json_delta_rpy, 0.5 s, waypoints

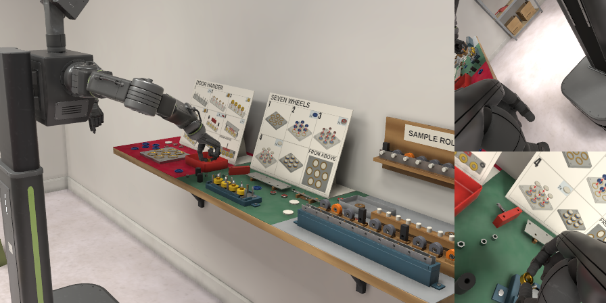R 436 -370 86, 0 1 -100, 98 -21 0, 4, tips 14 26 91, 16 48 92, 6 37 56, -8 35 50, -18 34 45. L 312 357 78, 0 0 -100, 14 99 0, 18, tips 13 -18 104, 13 -61 106, 6 -37 62, -8 -34 55, -18 -33 50. Base. Camera -619 -1915 640, 57 78 -27, 81 -59 1

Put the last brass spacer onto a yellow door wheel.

{"right": {"position": {"x": -5.1, "y": -110.0, "z": -17.3}, "rotation": {"roll": -0.3, "pitch": -0.1, "yaw": -7.8}, "grip": 0.01, "thumb": {"thumb_x": 0.3, "thumb_y": 3.9, "thumb_z": -1.3}, "index": {"index_x": 0.1, "index_y": -3.3, "index_z": -1.3}, "middle": {"middle_x": 0.0, "middle_y": 0.0, "middle_z": -0.1}, "ring": {"ring_x": -0.1, "ring_y": -0.8, "ring_z": 0.6}, "little": {"little_x": 0.2, "little_y": 0.0, "little_z": -0.1}}, "left": {"position": {"x": 0.1, "y": 0.0, "z": -0.1}, "rotation": {"roll": 0.2, "pitch": -0.1, "yaw": 0.0}, "thumb": {"thumb_x": 0.2, "thumb_y": 0.2, "thumb_z": 0.2}, "index": {"index_x": -0.2, "index_y": 0.3, "index_z": -0.2}, "middle": {"middle_x": 0.0, "middle_y": -0.1, "middle_z": 0.2}, "ring": {"ring_x": -0.1, "ring_y": -0.2, "ring_z": -0.8}, "little": {"little_x": 0.2, "little_y": 0.0, "little_z": 0.2}}, "base": {"forward": -0.1, "left": -0.1, "turn_left": 0.0}}
